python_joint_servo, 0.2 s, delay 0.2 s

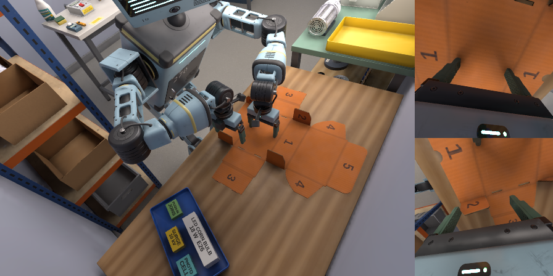R joints 128 44 -96 120 89 -85 -13, 450 -169 72, 5 0 -100, 100 -2 5, 110. L joints 120 3 -96 76 88 -83 -16, 525 -49 15, 0 -1 -100, -100 1 0, 99. Torso joints 310. Base. Camera 828 -565 776, -50 38 -78, 77 60 -20
right.servo_j([2.227, 0.765, -1.668, 2.101, 1.551, -1.490, -0.220])
right.gripper.move(0.110)
left.servo_j([2.088, 0.046, -1.669, 1.331, 1.535, -1.449, -0.288])
left.gripper.move(0.099)
torso.move(0.310)
base.move(0.000, 0.000, 0.000)

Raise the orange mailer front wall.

right.servo_j([2.240, 0.706, -1.633, 1.896, 1.582, -1.519, -0.364])
left.servo_j([2.076, 0.045, -1.677, 1.327, 1.529, -1.439, -0.295])
left.gripper.move(0.100)
